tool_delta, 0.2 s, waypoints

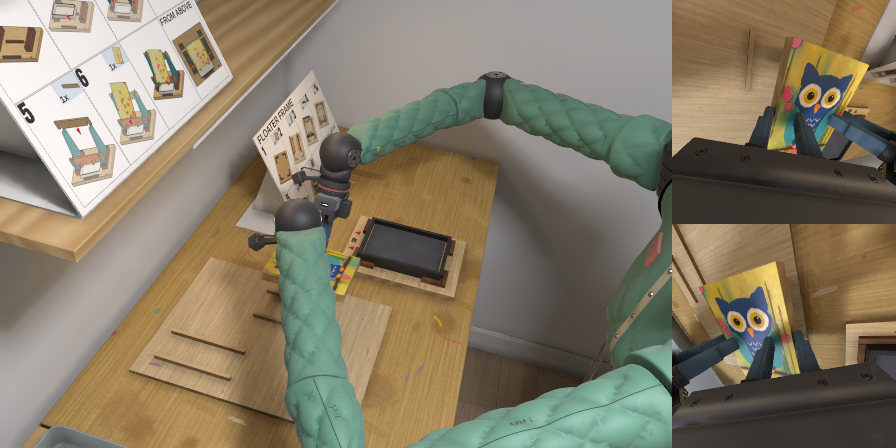R 53 885 1095, -12 93 -36, 26 38 89, 29. L 21 884 992, 10 93 36, 26 -37 89, 29. Base. Camera 1008, 6 60 80, 100 -10 0

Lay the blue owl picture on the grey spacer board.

R472532487502499500497 L472543518497500500497 B500500500
